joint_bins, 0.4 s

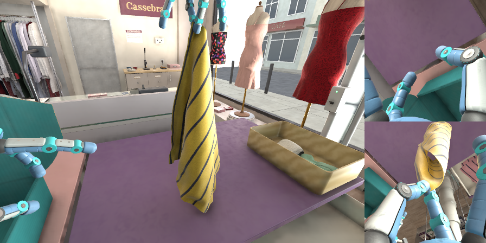R joints 92 57 -63 90 97 -100 -130, 505 -232 1290, 13 0 -99, -99 -6 -13, 0, tips 0 -2 123, 75 0 121, 0 5 127, -75 0 122. L joints 55 46 -61 123 59 -71 83, 399 83 1063, 25 -40 -88, -97 -5 -25, 40, tips 0 27 123, 95 0 109, 0 -27 123, -96 0 108. Torso joints 610. Base. Head -25 24. Camera 160 -39 1239, 83 -39 -41, -42 -91 0

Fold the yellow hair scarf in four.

128 128 128 128 128 128 128 0 128 128 128 128 128 128 128 128 128 128 128 128 93 101 128 103 70 174 148 80 128 128 128 128 128 128 128 128 128 128 128 128 128 128 128 128 128 128
